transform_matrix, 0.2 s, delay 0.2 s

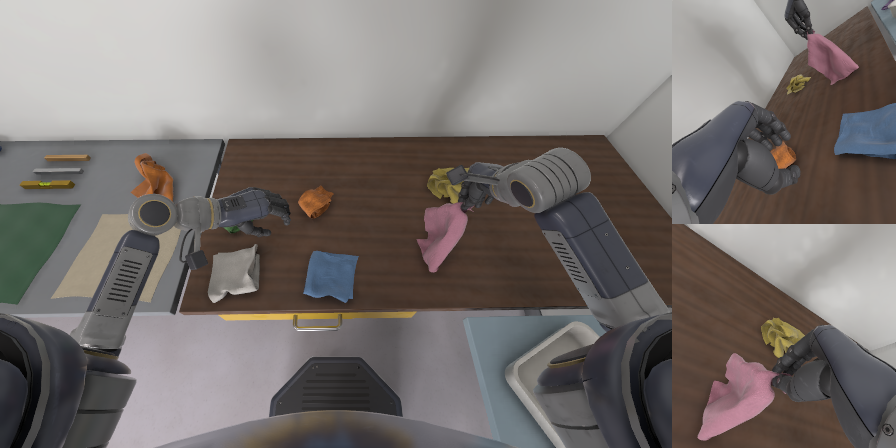R 466 -286 987, 2 0 -100, 99 -17 2, 0, tips 15 41 125, 22 53 126, 6 52 126, -13 47 122, -28 49 109. L 434 137 942, 18 -34 -92, -43 82 -39, 36, tips 15 -22 124, 21 -72 125, 4 -72 125, -12 -73 122, -28 -74 109. Base. Head 0 57. Camera 102 0 1470, 54 0 -84, 0 -100 0
right matrix: 0.165 0.986 0.018 0.466 0.986 -0.165 -0.003 -0.286 0.000 0.019 -1.000 0.987; gripper: 0.000; thumb: 0.015 0.041 0.125; index: 0.022 0.053 0.126; middle: 0.006 0.052 0.126; ring: -0.013 0.047 0.122; little: -0.028 0.049 0.109
left matrix: -0.887 -0.425 0.181 0.434 -0.462 0.818 -0.343 0.137 -0.002 -0.388 -0.922 0.942; gripper: 0.036; thumb: 0.015 -0.022 0.124; index: 0.021 -0.072 0.125; middle: 0.004 -0.072 0.125; ring: -0.012 -0.073 0.122; little: -0.028 -0.074 0.109
base: 0.000 0.000 0.000
head: -0.001 1.001

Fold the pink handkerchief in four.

right matrix: 0.184 0.983 0.003 0.458 0.983 -0.184 0.000 -0.318 0.000 0.003 -1.000 0.960; thumb: 0.021 0.081 0.102; index: 0.019 0.030 0.115; middle: 0.005 0.040 0.120
left matrix: -0.887 -0.425 0.181 0.434 -0.462 0.817 -0.344 0.137 -0.002 -0.388 -0.922 0.942; little: -0.028 -0.075 0.109
